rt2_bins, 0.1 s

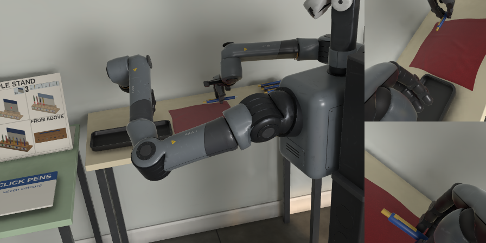R 635 65 875, 21 -5 -98, 95 -24 22, 8, tips 17 33 123, 24 57 125, 6 57 124, -13 42 57. L 544 391 941, -5 7 -100, -72 69 8, 30, tips 17 -23 124, 26 -70 125, 6 -70 125, -13 -40 66. Base. Camera -762 717 1622, 83 -29 -48, -38 -92 -11

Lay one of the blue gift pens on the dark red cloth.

0 130 145 124 129 129 126 255 128 128 128 128 128 128 128 128 128 128 128 128 128 128 128 128 128 128 175 128 128 128 128 128 128 128 128 128 128 128 128 128 128 128
